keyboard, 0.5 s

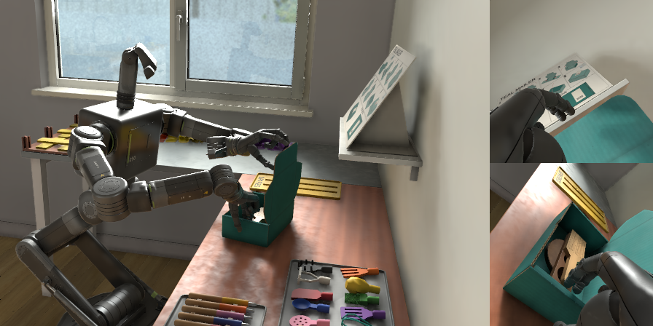R 25 665 1472, 19 98 7, 40 -14 90, 44, tips 15 18 124, 24 76 125, 6 76 125, -10 40 66, -21 39 60. L 125 461 1549, 83 41 -37, -38 91 16, 80, tips 15 0 125, 24 -94 126, 6 -94 125, -10 -40 66, -21 -39 60. Base. Camera 731, 1 30 95, 100 -4 0

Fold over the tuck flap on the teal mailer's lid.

R> d1 f15 L> d19 f4 s9
